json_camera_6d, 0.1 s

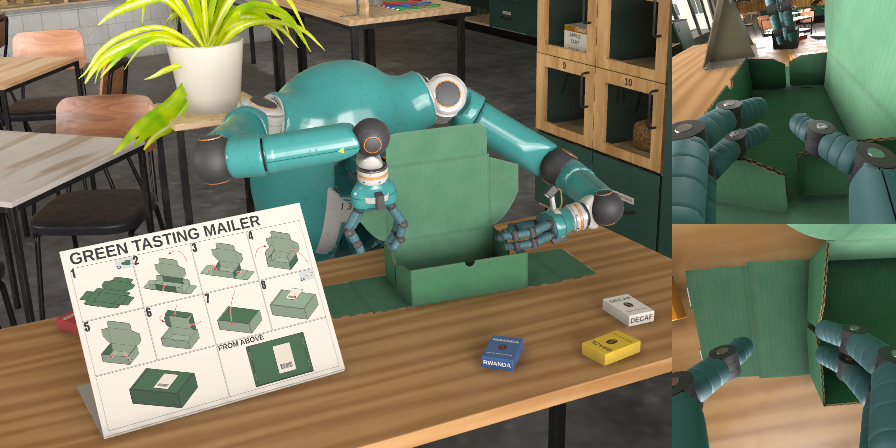R 80 40 1994, 6 86 51, 96 -20 22, 49, tips 0 -34 146, 12 33 146, -12 33 147. L 347 29 2064, -94 27 -20, -26 -19 95, 16, tips 0 13 143, 12 -21 146, -12 -19 145. Base. Camera 1608, -5 -94 -34
{"right": {"position": [0.080, 0.040, 1.994], "rotation": [-0.287, -0.471, 0.834, 0.956, -0.198, 0.217], "gripper": 0.049, "thumb": [0.000, -0.034, 0.146], "index": [0.012, 0.033, 0.146], "middle": [-0.012, 0.033, 0.147]}, "left": {"position": [0.347, 0.029, 2.064], "rotation": [-0.218, -0.944, -0.247, -0.256, -0.189, 0.948], "gripper": 0.016, "thumb": [0.000, 0.013, 0.143], "index": [0.012, -0.021, 0.146], "middle": [-0.012, -0.019, 0.145]}, "base": [0.000, 0.000, 0.000]}

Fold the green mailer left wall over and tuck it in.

{"right": {"position": [0.032, 0.049, 1.964], "rotation": [-0.286, -0.420, 0.862, 0.949, -0.249, 0.193], "gripper": 0.050, "thumb": [0.000, -0.034, 0.146], "index": [0.012, 0.033, 0.146], "middle": [-0.012, 0.034, 0.147]}, "left": {"position": [0.347, 0.044, 2.072], "rotation": [-0.211, -0.938, -0.273, -0.257, -0.216, 0.942], "gripper": 0.026, "thumb": [0.000, 0.021, 0.145], "index": [0.012, -0.021, 0.146], "middle": [-0.012, -0.022, 0.146]}, "base": [0.000, 0.000, 0.000]}
